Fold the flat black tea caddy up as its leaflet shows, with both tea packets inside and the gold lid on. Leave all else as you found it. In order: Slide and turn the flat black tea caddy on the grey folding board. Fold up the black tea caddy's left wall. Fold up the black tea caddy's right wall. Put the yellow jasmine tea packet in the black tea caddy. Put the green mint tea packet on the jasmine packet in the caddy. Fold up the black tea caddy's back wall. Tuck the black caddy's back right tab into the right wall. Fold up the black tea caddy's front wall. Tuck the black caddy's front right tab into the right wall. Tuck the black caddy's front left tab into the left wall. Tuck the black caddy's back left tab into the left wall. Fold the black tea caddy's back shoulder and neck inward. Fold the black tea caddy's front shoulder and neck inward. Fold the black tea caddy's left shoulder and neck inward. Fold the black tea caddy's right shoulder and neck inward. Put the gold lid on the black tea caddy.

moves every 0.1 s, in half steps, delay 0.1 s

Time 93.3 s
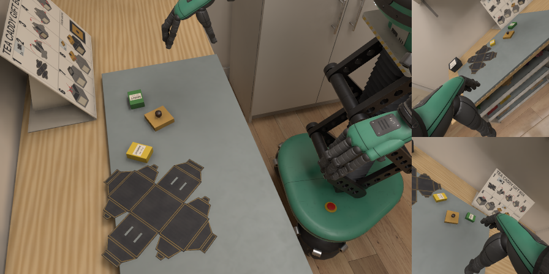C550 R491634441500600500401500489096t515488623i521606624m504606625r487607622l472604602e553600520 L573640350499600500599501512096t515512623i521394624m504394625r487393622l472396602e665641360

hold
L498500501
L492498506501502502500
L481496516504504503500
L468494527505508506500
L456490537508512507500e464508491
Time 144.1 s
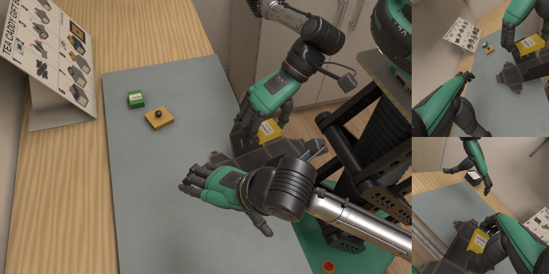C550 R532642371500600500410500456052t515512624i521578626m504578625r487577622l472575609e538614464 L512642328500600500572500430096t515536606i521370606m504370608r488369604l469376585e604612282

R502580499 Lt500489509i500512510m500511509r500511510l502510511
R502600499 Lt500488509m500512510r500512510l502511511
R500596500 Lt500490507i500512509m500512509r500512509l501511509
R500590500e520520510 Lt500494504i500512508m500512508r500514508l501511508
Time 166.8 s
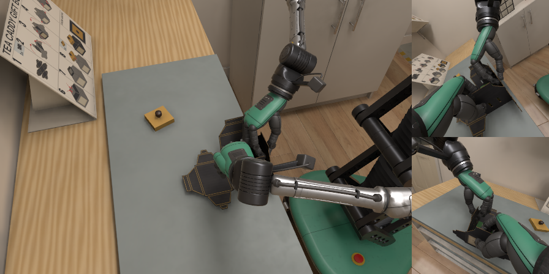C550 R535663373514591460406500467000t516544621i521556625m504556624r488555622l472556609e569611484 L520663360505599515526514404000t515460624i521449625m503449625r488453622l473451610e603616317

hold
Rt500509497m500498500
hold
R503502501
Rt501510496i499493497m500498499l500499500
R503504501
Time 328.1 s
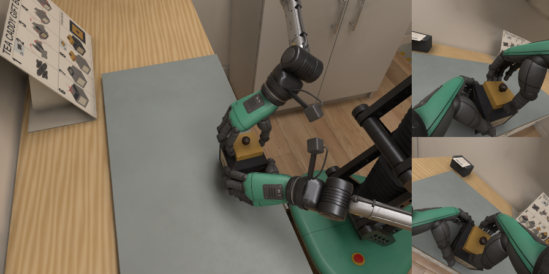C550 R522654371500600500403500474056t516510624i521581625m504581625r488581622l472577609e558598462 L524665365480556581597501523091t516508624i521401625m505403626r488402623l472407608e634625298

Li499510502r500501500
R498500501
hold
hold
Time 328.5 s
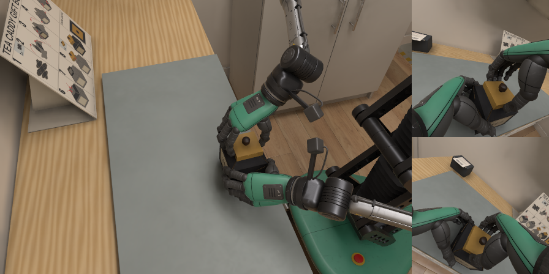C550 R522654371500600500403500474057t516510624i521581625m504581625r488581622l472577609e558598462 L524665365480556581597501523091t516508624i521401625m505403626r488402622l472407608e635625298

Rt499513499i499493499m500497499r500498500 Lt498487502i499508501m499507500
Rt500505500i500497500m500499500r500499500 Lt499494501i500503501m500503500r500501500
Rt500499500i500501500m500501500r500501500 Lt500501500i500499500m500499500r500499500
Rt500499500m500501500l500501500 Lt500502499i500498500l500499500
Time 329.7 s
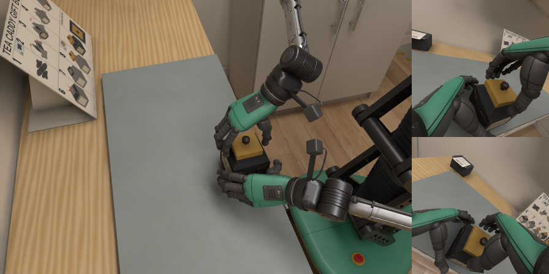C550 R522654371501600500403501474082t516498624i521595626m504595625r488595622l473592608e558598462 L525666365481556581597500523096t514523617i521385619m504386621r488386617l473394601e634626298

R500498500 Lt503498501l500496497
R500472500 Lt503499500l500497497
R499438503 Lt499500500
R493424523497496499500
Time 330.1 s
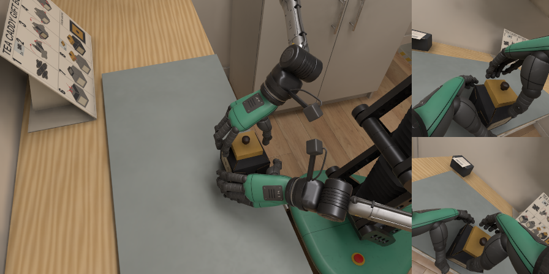C550 R522651371500600500403500474082t515498624i521595626m504595625r488596622l473592608e557596463 L525666365481556581597500523096t517521618i521385619m504385620r488384617l473389598e634626298

R486432549495492498500 Lt498500500l499497498
R477458580491488495500e514476593 L506484479
R469480604488484495500 L510464453
R466496617488480495500 L513450431496502502500
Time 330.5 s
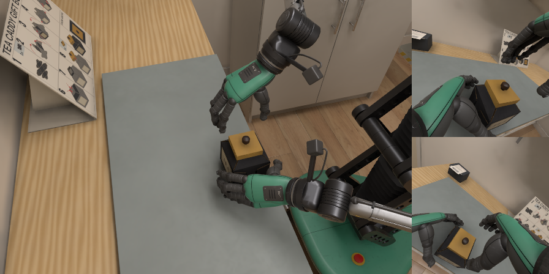C550 R518639382502600496405501468083t516498624i521595626m504595625r488596622l473592608e560592480 L525665362481556581597500523096t515521618i521385619m504385620r488384617l472387596e636623295

R466498617487480495500 L517446430491504500500
R469498604487482495500 L514446438477508498500
R472500589489486496500 L508446447462512494500
R477500567494490496500 L504448454450516493500
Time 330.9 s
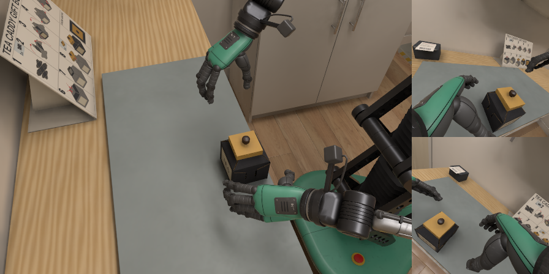C550 R512639404506599487410500455083t516498624i521595626m504595625r488596622l473592608e570590499 L528654349484565574598502520096t515521618i521385619m504385620r488384617l472387596e639613287

R483500546496492497500e520486528 L503452456446516493500
R490498525 L504454458446516493500
R497498512497498499500 L504454458448516494500
R502502504 L505460464453516494500
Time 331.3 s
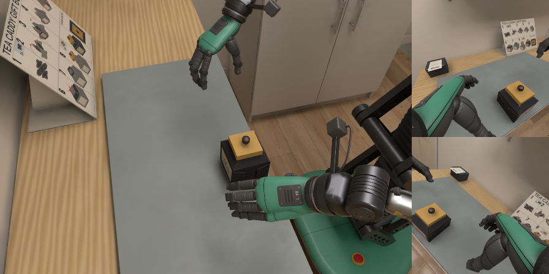C550 R509638413508599485413500451083t516498624i521595626m504595625r488596622l473592608e573588503 L530646339494589546600502508096t515521618i521385619m504385620r488384617l472387596e635605284

R501500502500500500500 L504466471460512495500
R500500500 L501474479469510495500
L502482486479506497500
L501490493488504497500
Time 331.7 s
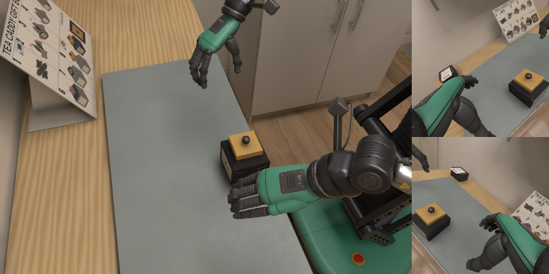C550 R509639413509598485413500451083t516498624i521595626m504595625r488596622l473592608e573588503 L530640332500598522600500500096t515521618i521385619m504385620r488384617l472387596e631601284

L503496496
hold
L499498498498500501500
hold
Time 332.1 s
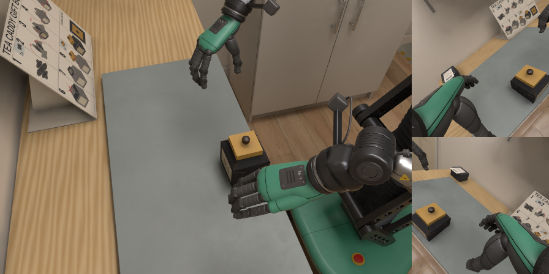C550 R509639413509598485413500451083t516498624i521595626m504595625r488596622l473592608e573588503 L531639331501598518600499498096t515521618i521385619m504385620r488384617l472387596e631601284

L500500500
hold
hold
hold
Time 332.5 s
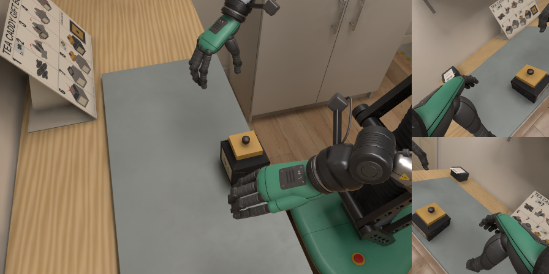C550 R509639413509598485413500451083t516498624i521595626m504595625r488596622l473592608e573588503 L531639331501599517600499498096t515521618i521385619m504385620r488384617l472387596e631601284

R502498499
hold
hold
hold
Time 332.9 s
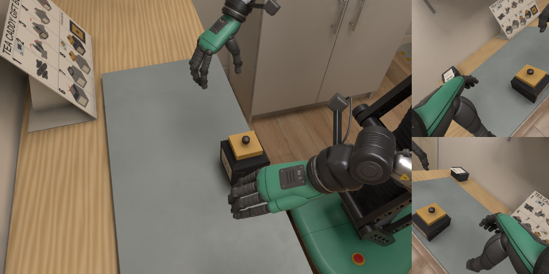C550 R509638413509598485413500451083t516498624i521595626m504595625r488596622l473592608e573588503 L531639331501598517600499498096t515521618i521385619m504385620r488384617l472387596e631601284

hold
hold
hold
hold
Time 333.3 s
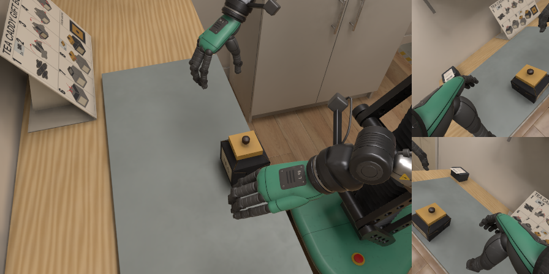C550 R509638413509598485413500451083t516498624i521595626m504595625r488596622l473592608e573588503 L531639331501598517600499498096t515521618i521385619m504385620r488384617l472387596e631601284

done
